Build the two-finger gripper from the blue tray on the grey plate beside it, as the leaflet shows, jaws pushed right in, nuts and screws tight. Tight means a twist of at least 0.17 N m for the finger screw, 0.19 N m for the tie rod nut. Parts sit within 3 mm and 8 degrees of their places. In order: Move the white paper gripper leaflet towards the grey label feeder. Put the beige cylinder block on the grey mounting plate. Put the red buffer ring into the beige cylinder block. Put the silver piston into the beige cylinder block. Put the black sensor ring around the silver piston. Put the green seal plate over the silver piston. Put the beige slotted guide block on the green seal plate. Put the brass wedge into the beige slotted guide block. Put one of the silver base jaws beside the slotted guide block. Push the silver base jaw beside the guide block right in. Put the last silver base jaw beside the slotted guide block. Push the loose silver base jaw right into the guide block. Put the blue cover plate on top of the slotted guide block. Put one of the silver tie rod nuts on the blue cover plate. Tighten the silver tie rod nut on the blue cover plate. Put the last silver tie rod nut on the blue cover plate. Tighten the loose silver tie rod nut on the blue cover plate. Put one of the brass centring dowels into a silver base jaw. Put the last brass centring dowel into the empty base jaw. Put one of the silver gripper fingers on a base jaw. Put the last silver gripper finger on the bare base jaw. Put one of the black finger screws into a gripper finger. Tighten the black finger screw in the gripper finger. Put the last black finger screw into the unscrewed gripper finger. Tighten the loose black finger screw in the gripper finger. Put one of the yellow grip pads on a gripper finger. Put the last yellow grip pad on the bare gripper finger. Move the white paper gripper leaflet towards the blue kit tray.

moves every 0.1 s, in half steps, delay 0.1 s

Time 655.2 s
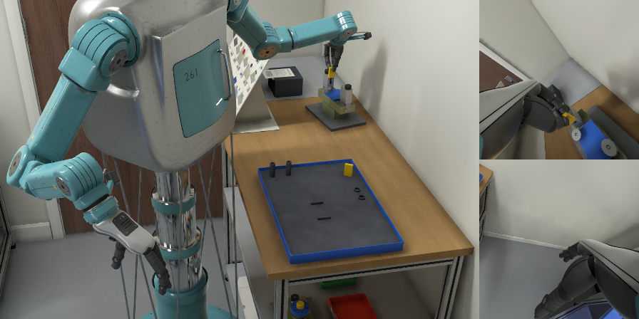C531 R445695476500600500586500449096t515488623i521606624m504606625e382675536 L574711761502600504528503404004t515464625i524445626m506445625e511668711

hold
hold
hold
L500516500
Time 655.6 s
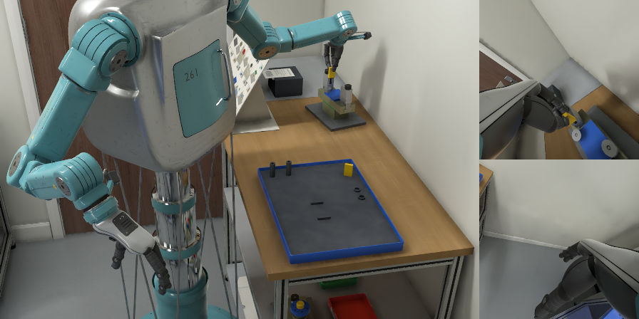C531 R445695476500600500586500449096t515488623i521606624m504606625e382675536 L574711761502600504528503404004t515464625i524445626m506445625e510668711

L500530500
L500530500
L500522500
L500514498
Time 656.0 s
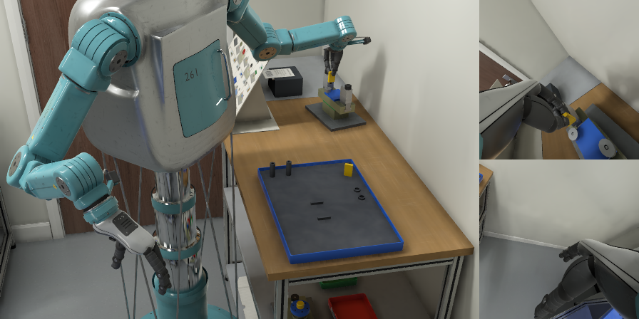C531 R445695476500600500586500449096t515488623i521606624m504606625e382675536 L574715762502600504528503404004t515464625i524445626m506445625e511668710

L500506498
hold
hold
L502502500500496500500
L504502501500490500500
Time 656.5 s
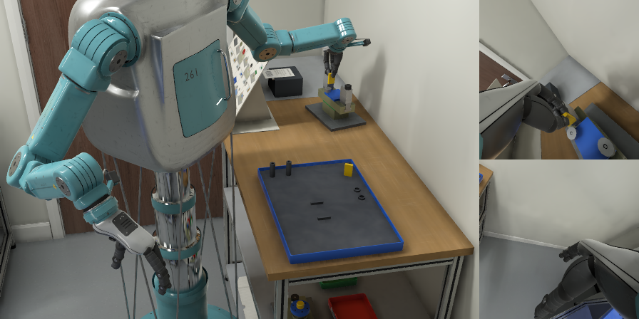C531 R445695476500600500586500449096t515488623i521606624m504606625e382675536 L574717761502600504529503404003t515464625i524445626m506445625e511669709

L506502501500486500500
L506502501500486500500t502488496i499505498m500505498
hold
L502502500500496500500
